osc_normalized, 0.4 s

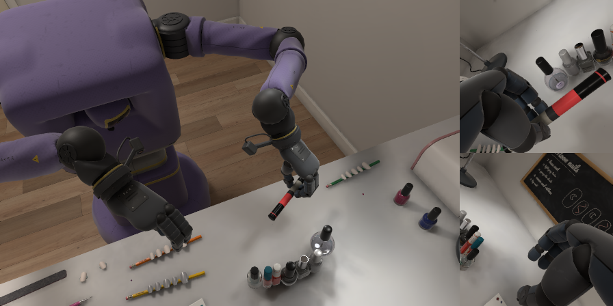R 704 88 966, 30 13 -95, 81 48 32, 34, tips 16 15 105, 26 65 106, 7 65 106. L 643 372 855, -1 -6 -100, -86 -51 4, 9, tips 15 -27 105, 26 -52 106, 7 -52 107. Camera 983 118 1474, -61 19 -77, 37 93 -6

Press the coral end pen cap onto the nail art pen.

[0.000, 0.000, 0.000, 0.000, 0.000, 0.000, 0.17, 0.000, 0.000, 0.000, 0.000, 0.000, 0.000, 0.000, 0.000, 0.000, 0.012, 0.117, -0.371, 0.053, -0.025, -0.019, 1.00, 0.000, 0.000, 0.000, 0.000, 0.000, 0.000, 0.000, 0.000, 0.000]
